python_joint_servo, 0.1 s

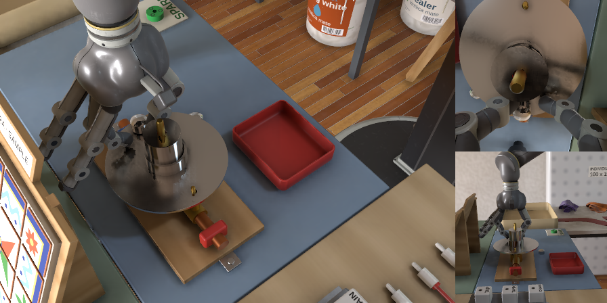R joints 7 47 -9 72 -12 72 -37, 715 -146 946, 0 0 -100, 100 0 0, 25, tips 0 -28 176, 30 119 162, 0 20 177, -30 125 157. Torso joints 756. Camera 890 298 1515, -36 -47 -80, -80 60 0
arm.servo_j([0.121, 0.820, -0.164, 1.265, -0.213, 1.255, -0.643])
arm.gripper.move(0.025)
arm.move_thumb(0.000, -0.028, 0.176)
arm.move_index(0.030, 0.119, 0.162)
arm.move_middle(0.000, 0.020, 0.177)
arm.move_ring(-0.030, 0.125, 0.157)
torso.move(0.756)

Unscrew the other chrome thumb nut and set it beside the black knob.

arm.servo_j([0.142, 0.843, -0.162, 1.224, -0.218, 1.277, -0.667])
arm.gripper.move(0.027)
arm.move_index(0.030, 0.124, 0.157)
arm.move_middle(0.000, 0.024, 0.178)
arm.move_ring(-0.030, 0.124, 0.158)
